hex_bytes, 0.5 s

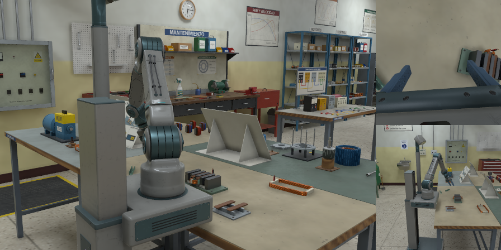R -125 405 1699, 46 85 26, 83 -30 -47, 110. Base. Camera 1412, 0 17 98, 100 -1 0

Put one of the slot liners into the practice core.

3892BD7499DD733A4B000800800800
